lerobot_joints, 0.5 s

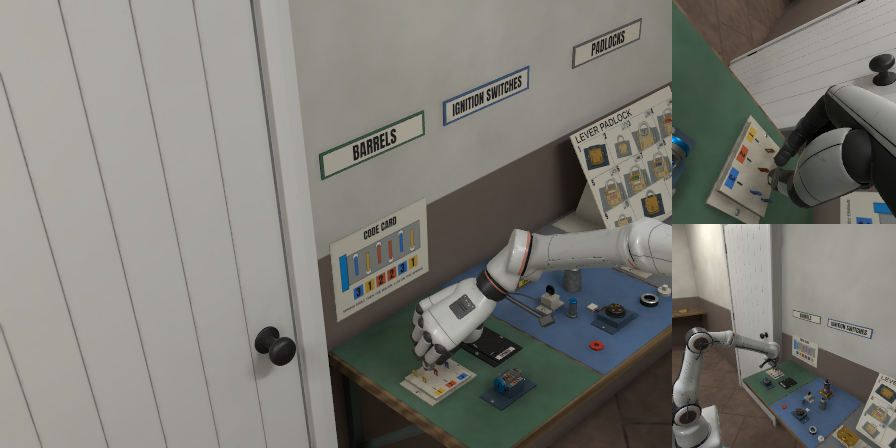R joints -9 12 105 39 57 -146, 630 227 50, 46 9 -89, -14 99 3, 0, tips 21 54 176, 23 81 177, 9 62 103, -14 58 92, -30 56 83. Torso joints 338. Base. Camera -526 939 1144, 79 -36 -49, -45 -89 -8
{"j1.pos": -8.6, "j2.pos": 12.3, "j3.pos": 105.4, "j4.pos": 39.5, "j5.pos": 57.2, "j6.pos": -146.5, "grip.pos": 0, "thumb_x.pos": 21.4, "thumb_y.pos": 54.2, "thumb_z.pos": 175.9, "index_x.pos": 22.7, "index_y.pos": 81.1, "index_z.pos": 177.1, "middle_x.pos": 9.1, "middle_y.pos": 61.6, "middle_z.pos": 103.1, "ring_x.pos": -13.7, "ring_y.pos": 57.5, "ring_z.pos": 91.8, "little_x.pos": -30.1, "little_y.pos": 55.9, "little_z.pos": 82.5, "t1.pos": 337.8, "forward.pos": 0.0, "left.pos": 0.0, "turn_left.pos": 0.0}

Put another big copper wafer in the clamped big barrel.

{"j1.pos": -8.6, "j2.pos": 12.4, "j3.pos": 106.1, "j4.pos": 40.5, "j5.pos": 56.6, "j6.pos": -147.5, "grip.pos": 0, "thumb_x.pos": 21.5, "thumb_y.pos": 50.8, "thumb_z.pos": 176.8, "index_x.pos": 22.8, "index_y.pos": 82.3, "index_z.pos": 178.0, "middle_x.pos": 9.2, "middle_y.pos": 61.6, "middle_z.pos": 105.3, "ring_x.pos": -13.8, "ring_y.pos": 57.3, "ring_z.pos": 94.1, "little_x.pos": -30.2, "little_y.pos": 55.6, "little_z.pos": 85.0, "t1.pos": 337.8, "forward.pos": 0.1, "left.pos": 0.0, "turn_left.pos": 0.0}
